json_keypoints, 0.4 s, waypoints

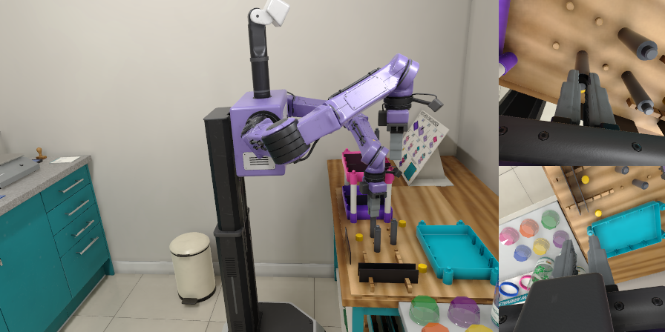R 440 -360 1217, 0 0 -100, 19 98 0, 18. L 424 -129 927, 0 0 -100, 24 -97 0, 11. Base. Camera 232 -1342 1550, -17 93 -33, 98 15 -9
{"right": {"points": [440.6, -360.2, 1336.7, 436.6, -378.4, 1216.6, 443.9, -341.1, 1216.7]}, "left": {"points": [424.6, -129.4, 1047.0, 427.8, -144.2, 927.0, 420.5, -114.5, 927.0]}, "base": [0.0, 0.0, 0.000]}

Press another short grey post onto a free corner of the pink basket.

{"right": {"points": [440.8, -360.1, 1336.7, 436.6, -378.3, 1216.7, 443.9, -340.9, 1216.8]}, "left": {"points": [423.4, -120.0, 1193.4, 425.3, -130.0, 1073.4, 420.6, -110.6, 1073.4]}}
